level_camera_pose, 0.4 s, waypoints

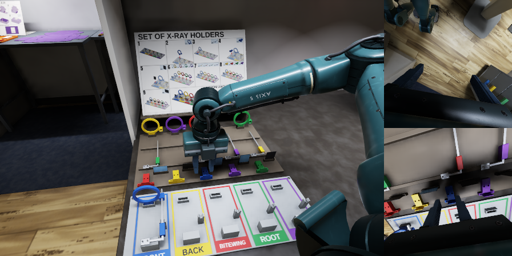R 33 414 358, 0 100 -1, 99 0 15, 33. L -455 220 -47, 0 100 0, -87 0 -49, 110. Base. Head -29 37. Camera 462, 0 60 80, 100 0 0
R508603339500600499599500515033 L386555238500600500413500451110 B500500500 E500500

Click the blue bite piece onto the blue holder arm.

R509605342500600500599500515036 E501500
